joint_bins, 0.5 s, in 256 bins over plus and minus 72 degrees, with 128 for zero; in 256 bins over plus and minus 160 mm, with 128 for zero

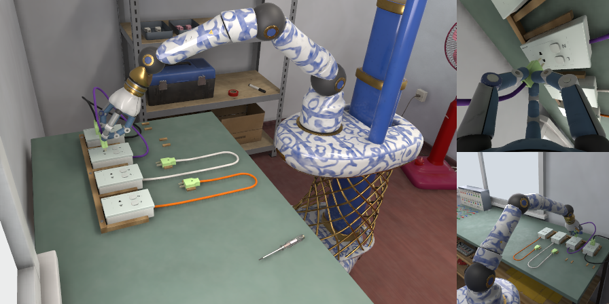R joints -10 47 -28 74 -136 -34 24, 764 -56 99, 57 1 -82, -43 85 -29, 9, tips 0 -16 146, 5 3 142, -13 10 146. Torso joints 428. Base. Camera 861 966 686, -36 -76 -54, -92 40 5

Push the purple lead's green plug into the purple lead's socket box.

132 125 137 137 137 143 117 0 128 128 128 128 128 128 128 128 128 128 128 128 128
